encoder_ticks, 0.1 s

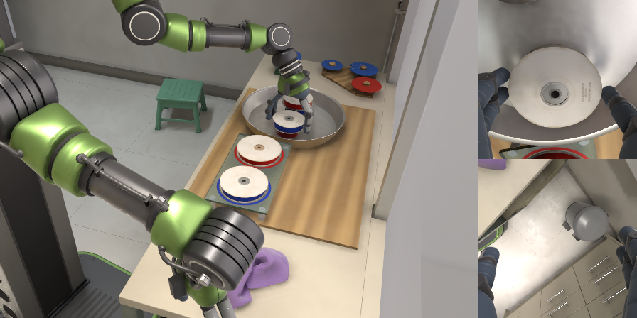R joints -1 41 39 17 -111 26, 645 -184 134, 10 -1 -100, 91 -41 9, 126, tips 0 -75 146, 12 74 147, -12 74 147. L joints 44 11 73 35 -61 117, 470 521 57, -1 0 -100, 99 -13 -1, 101, tips 0 58 148, 12 -59 148, -12 -61 149. Torso joints 828. Base. Camera 868 -524 779, -37 70 -62, 87 49 4
2038,2515,2491,2236,789,2344,126,0,-75,146,12,74,147,-12,74,147,2549,2172,2874,2444,1353,3385,101,0,58,148,12,-59,148,-12,-61,149,828,0,0,2048

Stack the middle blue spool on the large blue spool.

2038,2515,2491,2236,789,2344,126,0,-75,146,12,74,147,-12,74,147,2549,2171,2874,2444,1353,3385,110,0,61,145,12,-61,146,-12,-62,146,828,0,0,2048
